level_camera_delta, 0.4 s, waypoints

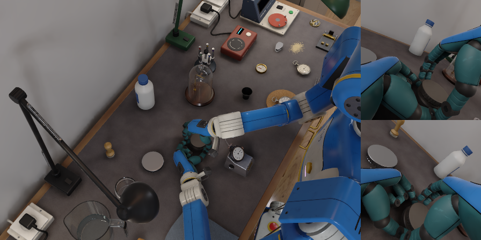R 50 1277 711, 0 100 0, -78 0 62, 72, tips 17 4 125, 23 90 125, 5 92 126. L 42 1297 708, 49 35 80, 85 0 -52, 34, tips 16 -11 124, 14 -75 125, 6 -45 62. Camera 1309, -1 85 53, 100 1 0

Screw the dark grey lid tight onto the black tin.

R500493500500457500498t498501500i501499500m501497499 L500500500500500500485t502478497i503520495m500500500
